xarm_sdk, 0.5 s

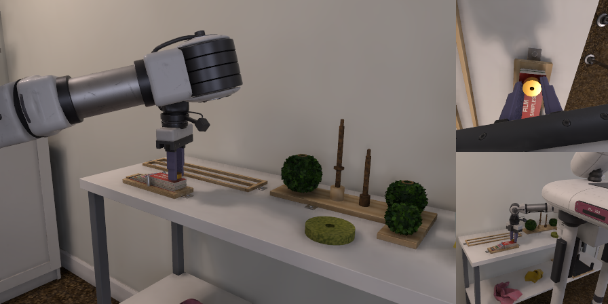R 709 45 833, 0 1 -100, -95 -31 0, 27. Base. Camera 46 -623 1105, 78 59 -23, 61 -80 0
arm.set_servo_cartesian([709.3, 44.5, 833.0, 180.0, 0.5, -71.9])
arm.set_gripper_position(209)
base.move(0.0, 0.0, 0.0)

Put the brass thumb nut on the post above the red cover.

arm.set_servo_cartesian([709.0, 43.6, 832.2, 179.3, -0.1, -102.0])
arm.set_gripper_position(0)
base.move(-0.1, 0.1, 0.0)
